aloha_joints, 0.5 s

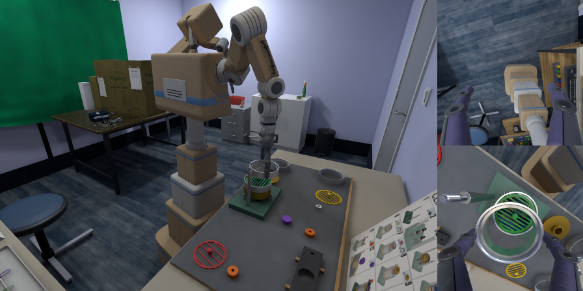R joints 45 146 -121 129 -23 1 20, -91 -533 182, 0 0 -100, 75 67 0, 107, tips 0 -63 146, 0 61 147. L joints 128 10 -120 89 -68 38 -103, 411 149 352, 0 0 -100, 0 -100 0, 126, tips 0 75 146, 0 -74 147. Torso joints 605. Base. Camera -762 -941 590, 66 65 -38, 70 -71 0
[2.235, 0.166, -2.093, 1.553, -1.189, 0.656, -1.801, 1.00, 0.000, 0.075, 0.146, 0.000, -0.074, 0.147, 0.788, 2.545, -2.109, 2.248, -0.408, 0.014, 0.354, 0.85, 0.000, -0.063, 0.146, 0.000, 0.061, 0.147, 0.605, 0.000, 0.000, 0.000]

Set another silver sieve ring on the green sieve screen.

[2.236, 0.168, -2.092, 1.556, -1.189, 0.655, -1.800, 1.00, 0.000, 0.075, 0.146, 0.000, -0.074, 0.147, 0.776, 2.449, -2.262, 2.281, -0.244, -0.103, 0.363, 0.73, 0.000, -0.049, 0.148, 0.000, 0.038, 0.148, 0.605, 0.000, 0.000, 0.000]
